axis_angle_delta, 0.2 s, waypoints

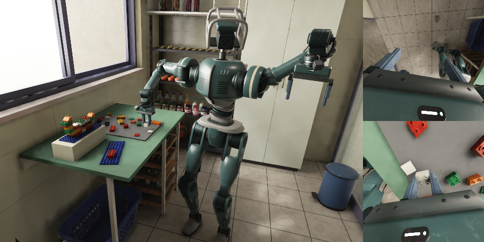R 166 -447 57, 0 1 -100, 21 -98 -1, 30. L 331 480 451, 0 0 -100, 0 -100 0, 110. Base. Camera 1275 559 679, -78 -51 -37, -56 83 4

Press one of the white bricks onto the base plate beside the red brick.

right position: 11.9 2.0 1.0; rotation: -0.03 0.04 1.00 9.3; gripper: 2.0
left position: 0.1 0.0 0.0; rotation: 0.52 0.85 0.09 0.1
base: 0.0 0.0 0.0
